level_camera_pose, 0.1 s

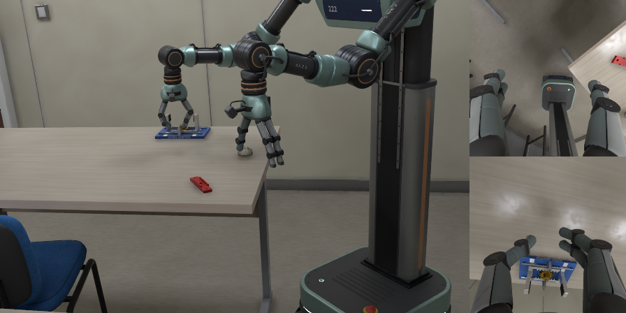R -234 520 1837, -2 100 5, -100 -2 -7, 36, tips 0 -27 146, 12 26 147, -12 26 147. L 28 440 1263, 0 100 0, -56 0 83, 126, tips 0 75 145, 12 -74 147, -12 -74 147. Base. Camera 1366, -2 33 94, 100 6 0
R442630709498600505400498493036t500500500i500500500m500500500 L507610566500600500444500583126t500500500i500500500m500500500 B500500500

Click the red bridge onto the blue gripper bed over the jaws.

R445632697497600500401497488036
